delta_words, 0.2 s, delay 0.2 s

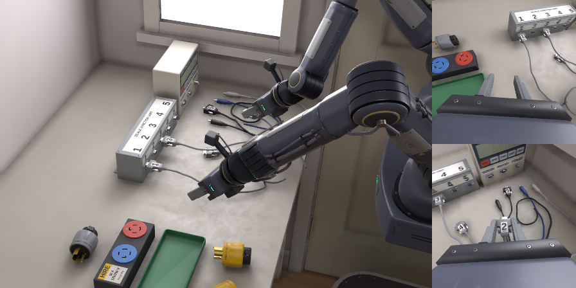R 124 973 1450, -56 69 46, 62 -1 78, 31. L -8 941 1078, -54 74 40, 59 0 81, 44. Camera 1058, 2 60 80, 100 -3 0

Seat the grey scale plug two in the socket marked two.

R right 37 up 8 away 5 tipnear 1 ccw 15 tipright 1 close 13 L right 0
